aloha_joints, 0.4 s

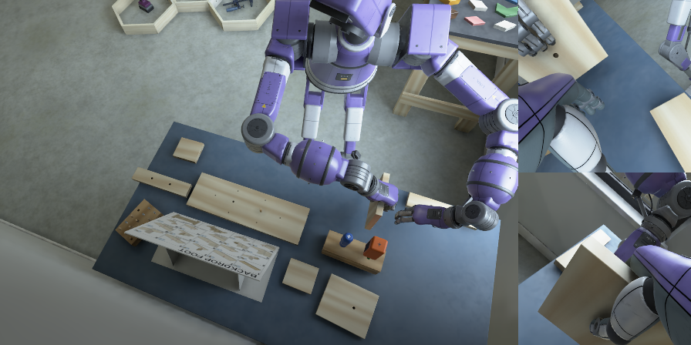R joints 108 16 -90 92 89 -51 -13, 459 130 158, 0 0 -100, 6 100 0, 14, tips 15 31 124, 21 61 126, 5 59 125, -13 57 122. L joints 90 56 -78 75 117 -74 -93, 482 277 62, 0 0 -100, 19 98 0, 96, tips 15 12 123, 21 -105 125, 4 -106 125, -13 -107 122. Torso joints 418. Base. Camera 854 -122 1194, -40 -12 -91, -13 99 -8
[1.566, 0.985, -1.364, 1.308, 2.037, -1.293, -1.627, 1.00, 0.015, 0.012, 0.123, 0.021, -0.105, 0.125, 0.004, -0.106, 0.125, -0.013, -0.107, 0.122, 1.882, 0.274, -1.578, 1.602, 1.554, -0.887, -0.235, 0.15, 0.015, 0.031, 0.124, 0.021, 0.061, 0.126, 0.005, 0.059, 0.125, -0.013, 0.057, 0.122, 0.418, 0.000, 0.000, 0.000]

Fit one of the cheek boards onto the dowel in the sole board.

[1.566, 0.986, -1.364, 1.309, 2.036, -1.293, -1.626, 1.00, 0.015, 0.012, 0.124, 0.020, -0.106, 0.124, 0.004, -0.107, 0.125, -0.013, -0.107, 0.122, 1.937, 0.498, -1.526, 1.754, 1.662, -0.956, -0.310, 0.00, 0.015, 0.048, 0.118, 0.020, 0.050, 0.122, 0.004, 0.054, 0.123, -0.013, 0.055, 0.121, 0.418, 0.000, 0.000, 0.000]
